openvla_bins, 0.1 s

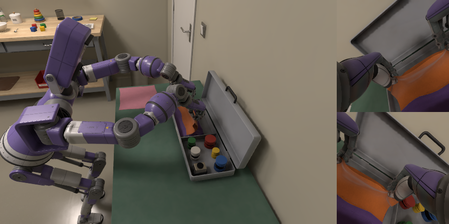R 149 29 1079, 8 75 65, 98 -18 8, 0, tips 16 36 124, 24 47 125, 5 47 125, -10 43 56. L 120 -76 1209, 8 76 65, -98 17 -8, 0, tips 16 -39 124, 24 -53 125, 6 -51 125, -10 -44 55. Base. Camera 1613, 0 -77 -64

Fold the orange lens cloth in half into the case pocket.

129 129 129 128 128 128 0 128 128 128 128 128 128 128 128 128 128 128 128 130 129 129 128 128 128 0 128 128 128 128 128 128 128 128 128 128 128 128 128 128 128
